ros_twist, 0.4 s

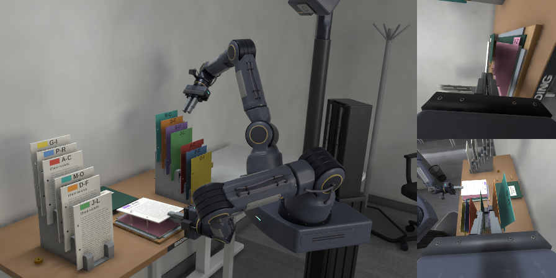R 270 -541 380, 55 44 -71, 62 -79 -1, 14. L 418 -160 71, 63 -78 -6, -3 5 -100, 3. Base. Camera 718 1175 746, -29 -92 -27, -95 29 4

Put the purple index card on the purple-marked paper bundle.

right_twist: {linear: {x: -0.004, y: -0.003, z: -0.008}, angular: {x: 0.00, y: 0.00, z: 0.00}}
right_gripper: {position: 0.014}
left_twist: {linear: {x: 0.001, y: 0.000, z: -0.006}, angular: {x: 0.00, y: 0.00, z: 0.00}}
left_gripper: {position: 0.000}
cmd_vel: {linear: {x: 0.000, y: 0.000}, angular: {z: 0.000}}
